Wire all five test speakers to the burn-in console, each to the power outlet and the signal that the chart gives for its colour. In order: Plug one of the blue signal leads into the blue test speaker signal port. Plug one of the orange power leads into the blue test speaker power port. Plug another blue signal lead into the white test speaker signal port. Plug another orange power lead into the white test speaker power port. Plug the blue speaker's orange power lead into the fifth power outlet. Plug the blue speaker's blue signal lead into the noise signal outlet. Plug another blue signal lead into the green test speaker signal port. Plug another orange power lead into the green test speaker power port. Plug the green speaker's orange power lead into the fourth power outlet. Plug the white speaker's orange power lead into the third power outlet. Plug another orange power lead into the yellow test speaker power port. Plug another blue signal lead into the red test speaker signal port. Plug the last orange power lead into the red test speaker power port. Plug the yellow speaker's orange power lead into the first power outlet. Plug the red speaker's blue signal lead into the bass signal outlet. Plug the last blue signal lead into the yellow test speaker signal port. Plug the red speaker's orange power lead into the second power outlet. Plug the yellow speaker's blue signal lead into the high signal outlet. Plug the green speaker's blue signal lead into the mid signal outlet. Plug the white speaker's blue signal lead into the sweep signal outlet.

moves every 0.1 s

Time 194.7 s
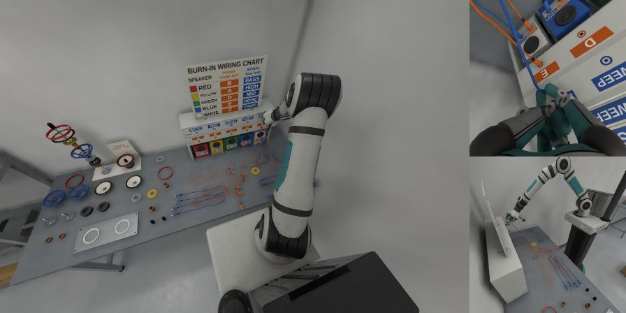C553 R547666447480576562478435572021t500536564i485513584m506496640r488496640l515503579e544552332

R496494507
R496494507
R496494507
hold
hold
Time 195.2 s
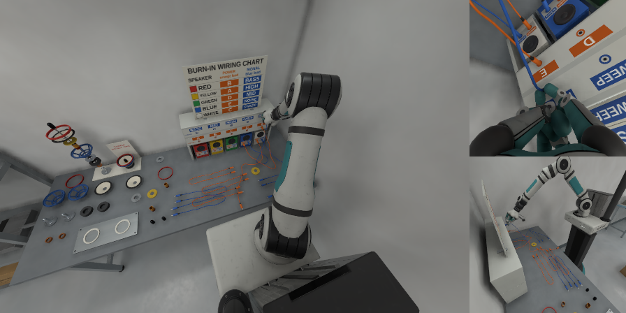C553 R547665447480576562478435572022t500536564i485513584m506495639r487495639l515503579e544552332

R496497506
R496498506
R496499506
R496500506
hold
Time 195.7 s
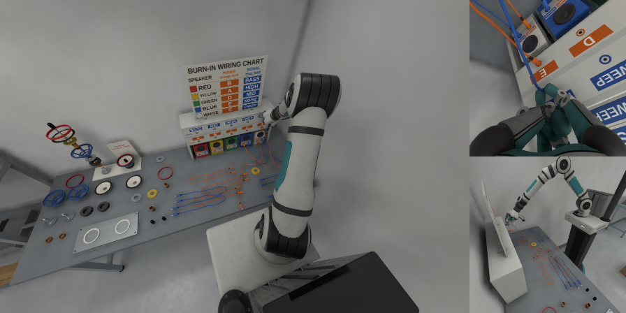C553 R547665447480575562477434572022t500536564i485513584m506495639r487495640l515503579e544552332

hold
R498499502
R499500498
R500501494
R501501492
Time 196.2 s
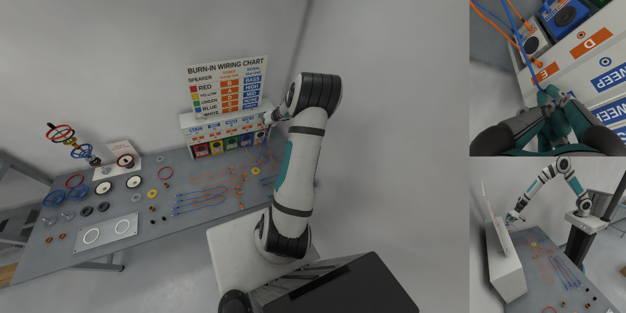C553 R547666445480575563477434572020t500536564i485513584m506501642r487501643l515503579e545552331

R502501491m493502499r508508502
R501501492m492498496r509504500
R501500494m492494494r509500497
Rt500498526r510498496
Rm493493494r510497495
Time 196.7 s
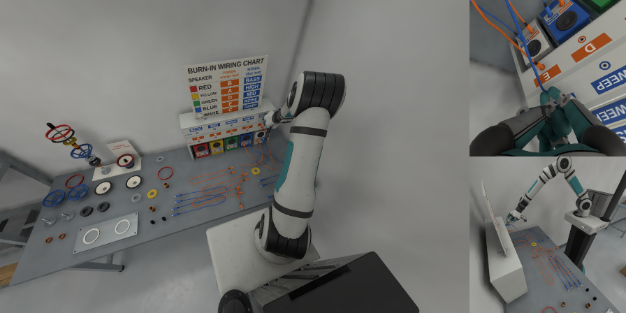C553 R548667443480575563477434571023t500536564i485513584m505506645r488508646l515503579e545551329

Rm493494494
Rm505507501r495507500
hold
Rm505507500r495506500
Rt500497526m505507500r495507499
Rt500497526m505507500r497509500
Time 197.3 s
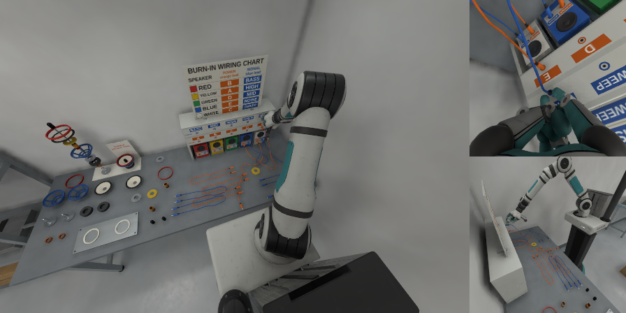C553 R548667442480575563477434572036t500536564i485513584m510514644r482515645l515503579e545551329

Rt500497526m506508501r499508501
Rm506508502r501506501
Rt500496526
Rt500496526r501501500
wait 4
R499499499
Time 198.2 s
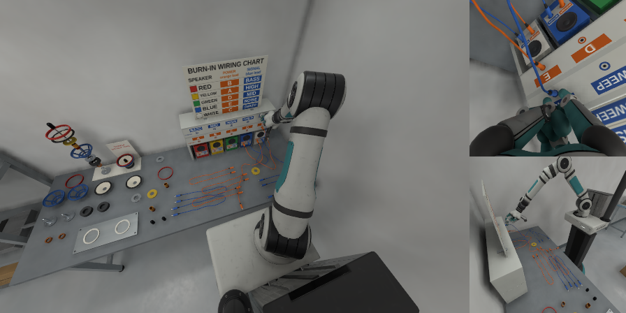C553 R548667442480575563477434572046t500536564i485513584m517523646r483523646l515503579e545551329

hold
hold
hold
R501498497t500496527
R501497495
R502492492t500497527
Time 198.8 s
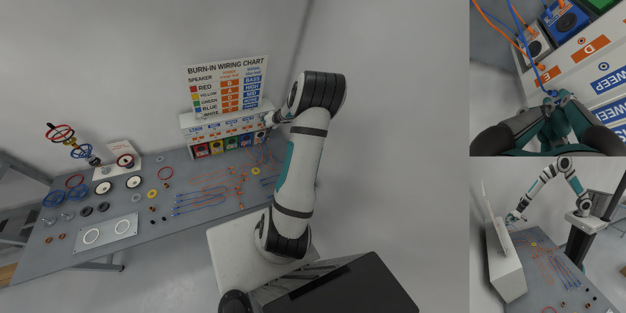C553 R548666442480575563477434572045t500535564i485513584m517523646r483523646l514503579e545550329

R504488488
R506485481500499500500
R506486474499496499500
R505494467498491497500
R504507463496485495500t500497527
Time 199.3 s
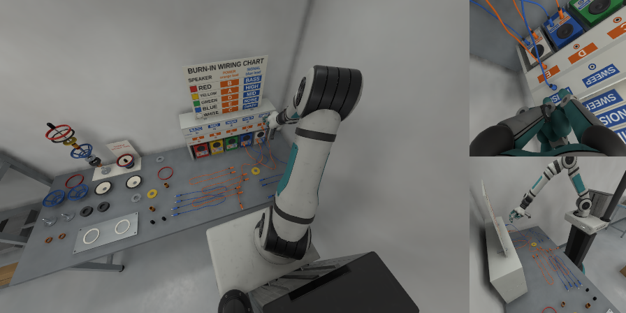C553 R551661431477576561471435571046t500536565i485513583m517523646r483523646l514503579e546544320

R502522462495478493500
R500533462495473493500t500496527
R498540461495470494500
R498542461495469495500t500497527
R497541461495468497500
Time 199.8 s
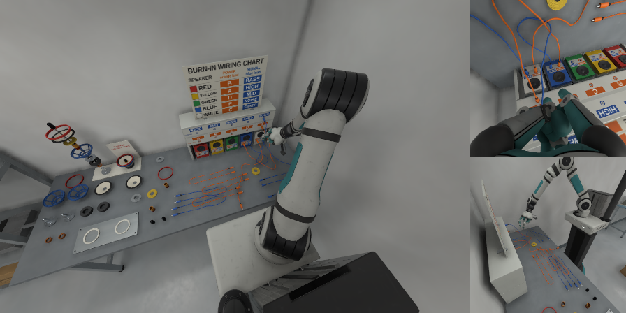C553 R550678410462584539434446552045t500535564i485513584m517523646r483523646l514503579e552548324

R497541461495468499500
R497542462496468501500
R497542462497468503500
R496542462498467504500t500497527
R496542463498468506500
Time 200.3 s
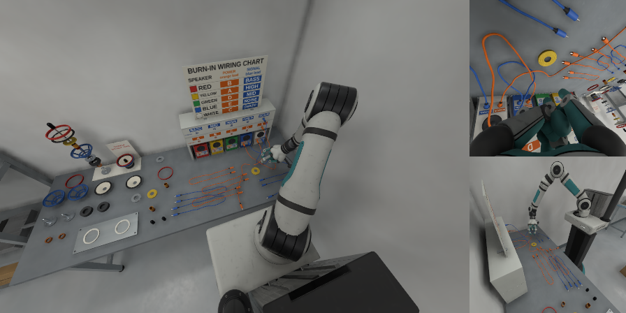C553 R548701389446584506416446508046t500537565i485513583m517523646r483523646l514503579e560562336

R496538466498471507500t500496527
R496532471499475507500
R497522479500482505500t500497527
R498514487500489503500
R499506493500495501500
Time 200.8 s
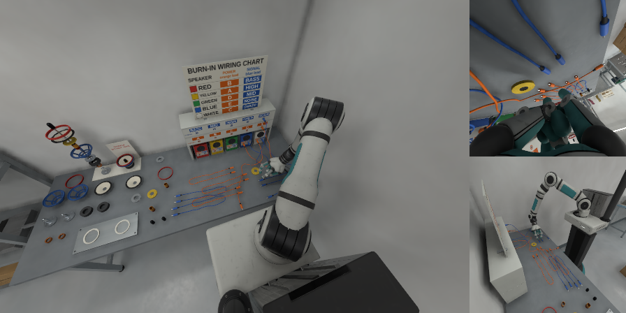C553 R546716375440578482426437477046t500536564i485513583m517523646r483523646l514503579e565576344

hold
R499499499500500500500
Rt500497527
R500500499
R501504499t500496527
R502510499
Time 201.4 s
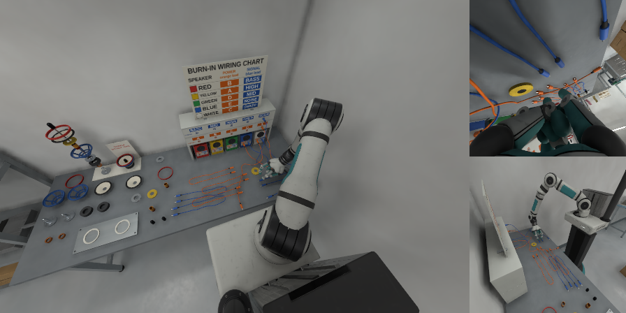C553 R546717375440578481426437476046t500536564i485513583m517523646r483523646l514503579e565578345

R502517499t500497527
R503521499500501500500
R502520498
R501515498
R500509499
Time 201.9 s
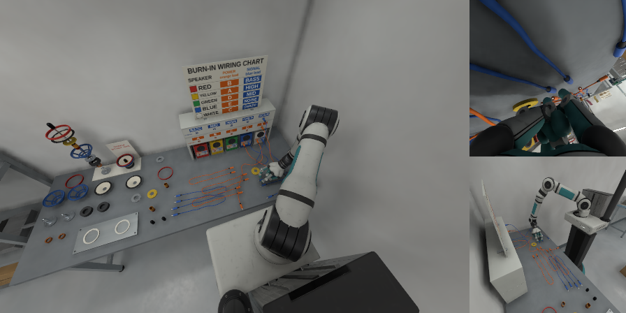C553 R547727374440577481426437477046t500536564i485513583m517523646r483523646l514503579e567586348

R500505500t500497527
hold
Rt500496527
hold
Rt500497527
Rm495493501r505494501
Rm494492499r507492499
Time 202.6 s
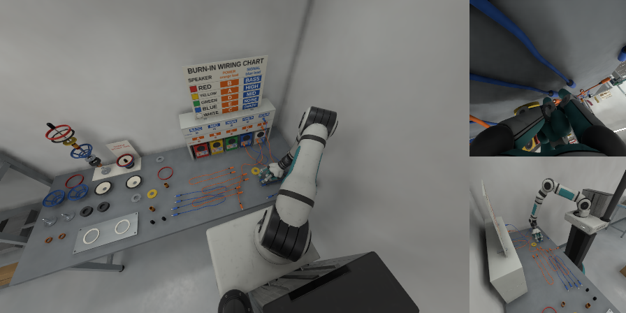C553 R547729375440578481426437477045t500536564i485513583m516522647r483522647l514503579e568587348

Rm492489496r508490496
Rm491487493r509488493
Rm490486491r510487491
Rm490487490r510488491
Rt500496527m489488490r512489491
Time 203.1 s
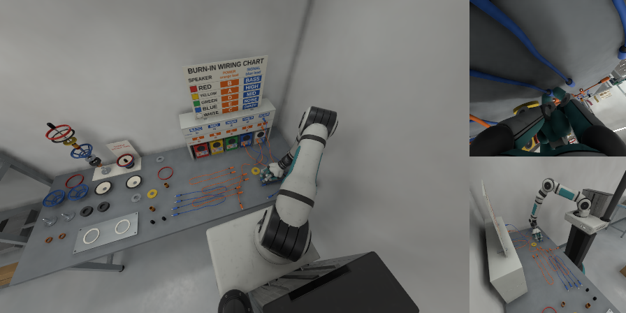C553 R547728375439577481426437477029t500536565i485513583m511512644r489511643l514503579e568587348

Rm487489490r514491491
Rm485492490r514493492
Rt500498528m484493491
R501502499
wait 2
R501499499
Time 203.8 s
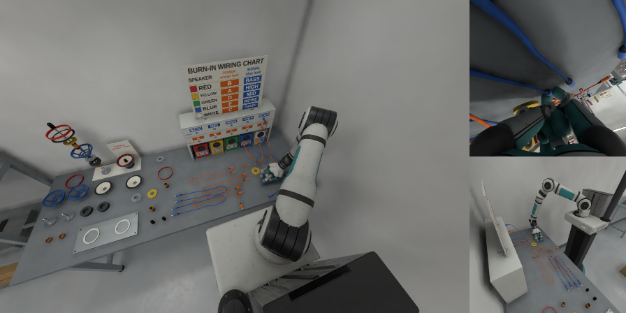C553 R547728375439577481426436477027t500537565i485513583m511510642r490509642l514503579e568587348

R501496499
R500488499500501500500
R498478500500504501500
R494467502502511502500
R489460503503519503500
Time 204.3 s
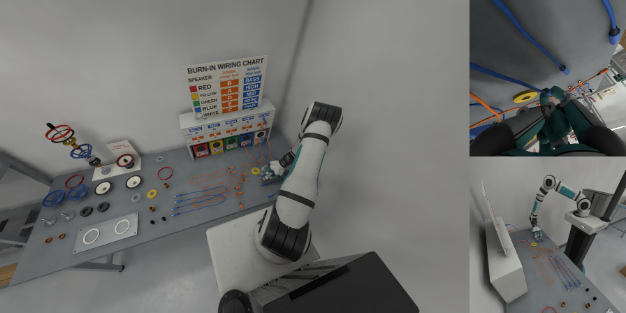C553 R546720375437577487425436482024t500536564i485513583m510506641r489506641l514503579e567579344

R483455504504528505500
R478453507505534505500
R475456511505536504500
R473463515504534502500
R470476521503530501500
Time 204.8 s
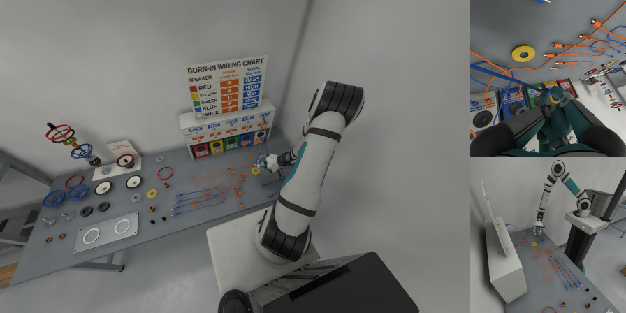C553 R534697382438572530430431520025t500537565i485513583m510506641r489505641l514503579e559556331

R469489528502527500500
R467502535501524499500
R466511539500522499500
R466517540499521499500
R468520539498522499500
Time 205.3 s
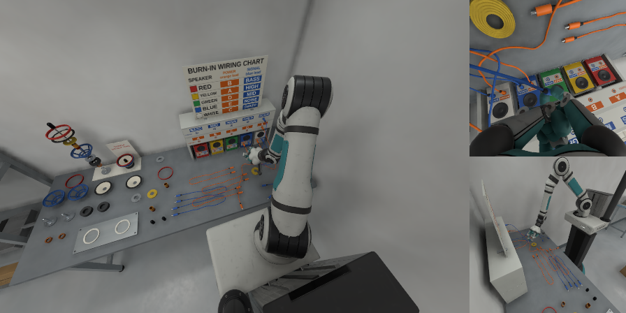C553 R518699401458573554444432548024t500536564i485513583m510506641r489505641l514503579e541556336

R471526535497523500500
R474531531496522500500
R478532528496519500500
R482530526497515500500
R488523523498510501500
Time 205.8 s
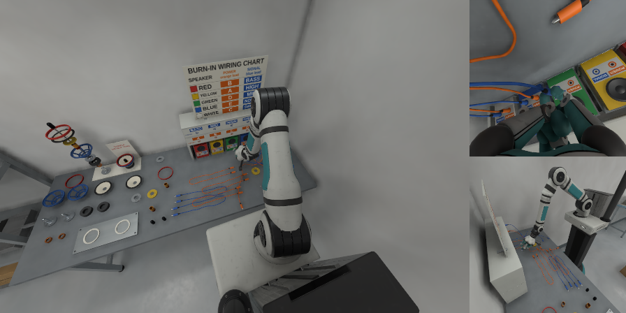C553 R506714418479577560465437570024t500537565i485513583m510506641r489505641l514503579e524570346

R492514521499505501500
R495507515500502500500
R497504509
R499502504
hold
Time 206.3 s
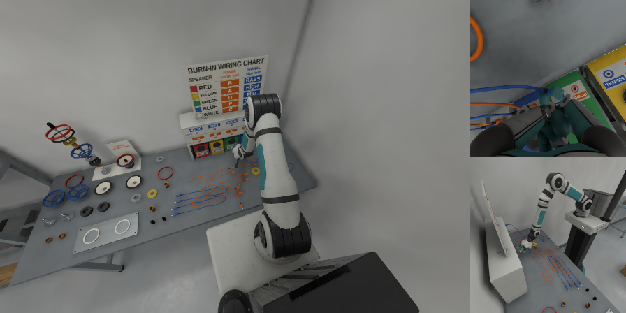C553 R503719425481578560469438572024t500536564i485513583m510506641r489505641l514503579e521576350

hold
hold
hold
hold
hold
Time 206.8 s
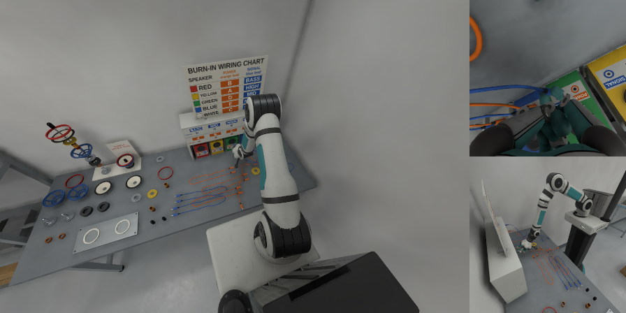C553 R503719425481578560469437572024t500536564i485513583m510506641r489505641l514503579e521576350

R501499500
hold
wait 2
R500498501500501501500
R498497504499502501500
R497496506498502502500
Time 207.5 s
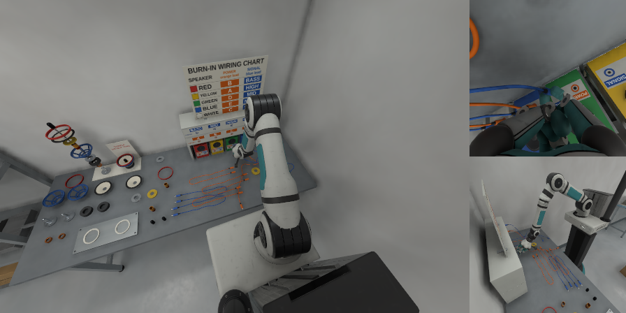C553 R503719426481578560470438572025t500537565i485513583m510506641r489505641l514503579e521576350

R497495507498503502500
R498496507
R497497506499501501500
R498498506
R499499505
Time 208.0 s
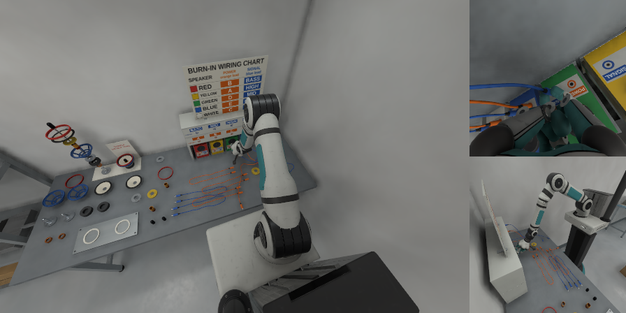C553 R501717430481579558474439575024t500536564i485513583m510506641r489505641l514503579e520576350

R499499505
R499498505
R499498505
R499498506
hold
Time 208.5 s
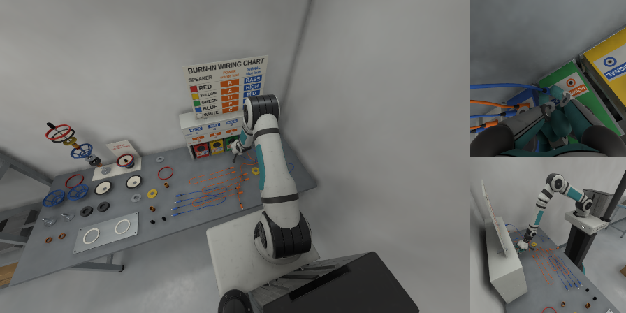C553 R501717432481579558474439575023t500537565i485513583m510504640r489503640l514503579e520577350

hold
R500499501
hold
hold
R500498502
R499498503
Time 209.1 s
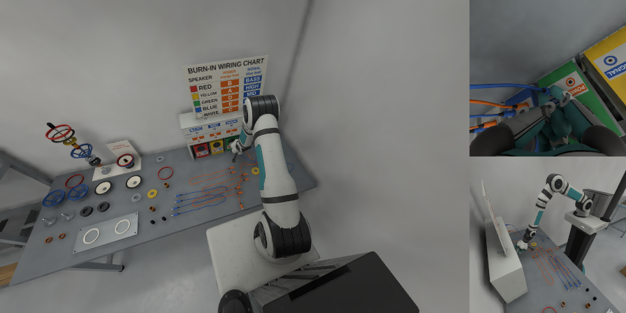C553 R500717433481579558474439575022t500536564i485513583m510503639r489502639l514503578e520577350

R499498505
R498498506
hold
hold
R500499501503500501500
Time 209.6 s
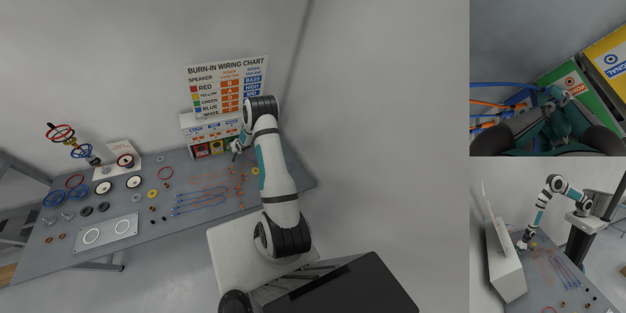C553 R500717434481579558474439575022t500536564i485513583m510501638r489500638l514503578e520578351

R501500498506500502500
R502500497509500503500
R502500497511500503500
R501500497508500502500
R501499498504500501500
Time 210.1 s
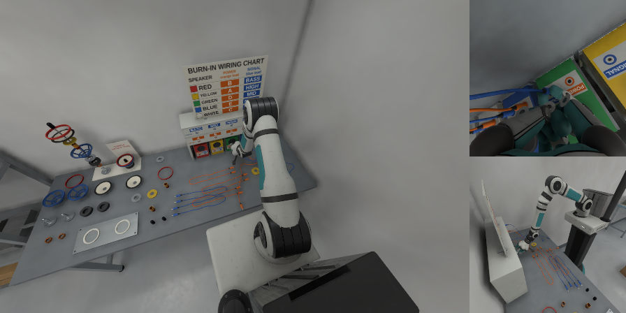C553 R500718433478570568477428566022t500536564i485513583m510503639r489502639l514503578e520580351

hold
hold
Rt500497526m502506501r498506501
Rm504507500r497508500
Rm503508500r497508500
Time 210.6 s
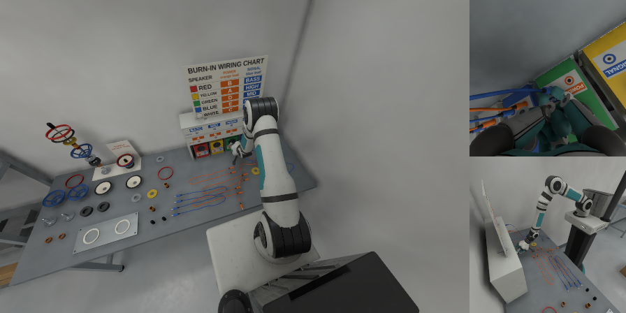C553 R500717433478569569477428565027t500536564i485513583m512507639r487507639l514503578e520580352

Rm504507500r496507500
Rm503508505r497508505
Rm498503504r503503504
Rm495500502r506500502
Rm492497501r509497501
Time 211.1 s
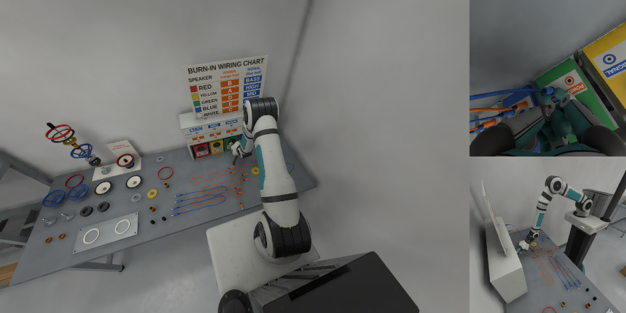C553 R500717433478569569477428565032t500537565i485513583m511513643r488513643l514503578e520580352

Rt500496526m497499502r506499501
Rt500496526m500501503r501501503
Rt500496527m502502502r498504504
Rt500497527m502502502r497505504
Rr495507505
R501498498498500500500m501501501r494508504
